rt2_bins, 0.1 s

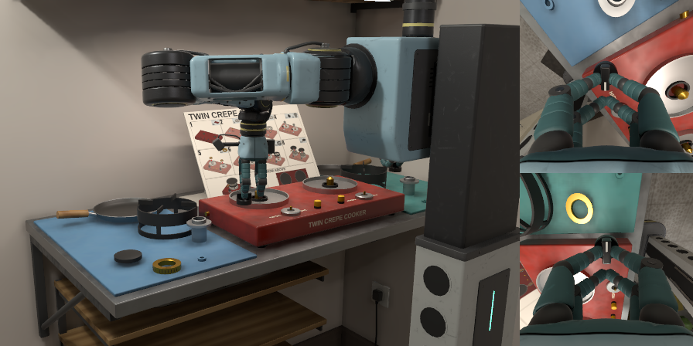R 318 -272 138, 0 0 -100, -100 3 0, 6, tips 19 -10 130, 19 12 130, -19 5 128, -19 -6 128. L 326 205 126, 0 1 -100, 86 -50 -1, 6, tips 19 9 130, 19 -13 130, -19 -5 128, -19 5 128. Base. Camera -664 938 464, 77 -59 -23, -60 -80 1

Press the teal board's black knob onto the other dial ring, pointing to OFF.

0 127 146 127 128 128 127 255 128 128 128 128 128 128 128 128 128 128 128 128 126 112 130 128 128 148 255 128 128 128 128 128 128 128 128 128 128 128 128 128 128 128
